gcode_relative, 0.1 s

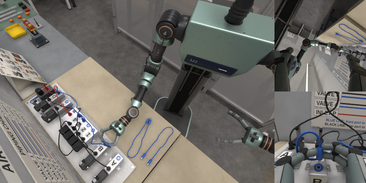R 600 -366 928, 94 -34 -7, -33 -94 13, 6, tips 0 -13 129, 12 10 130, -12 11 131. L 301 188 1057, -23 -91 -35, 93 -10 -36, 126, tips 0 75 145, 12 -74 147, -12 -74 147. Base. Camera 693 -143 1780, -48 -18 -86, -39 92 2

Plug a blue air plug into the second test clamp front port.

T1 G91 G1 X0.0 Y0.0 Z0.0 A0.0 B0.0 C0.0 S0.0
